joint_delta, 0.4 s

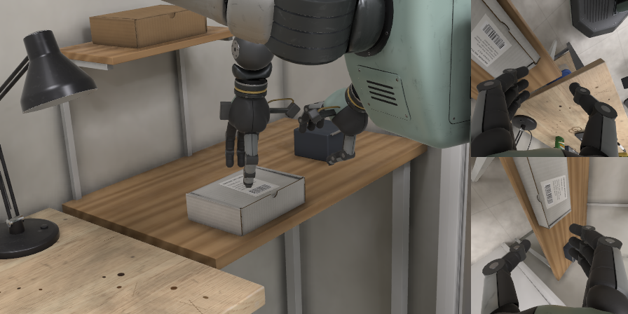R joints 36 30 -76 137 -3 -102 75, 434 -18 180, 71 8 -70, 70 9 71, 64, tips 0 -41 145, 23 40 147, 0 40 147, -23 40 147. L joints 109 33 -117 129 -72 -5 164, 426 164 163, 13 7 -99, -94 33 -10, 68, tips 0 43 145, 23 -42 147, 0 -43 147, -23 -42 147. Torso joints 877. Base. Camera -717 738 616, 85 -41 -32, -45 -89 -6

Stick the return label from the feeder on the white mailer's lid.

R498500504502503498494506t500496500i500503500m500503500r500503500 L527552486581486477476502t500503500i500499500m500499500r500499500 B500500500
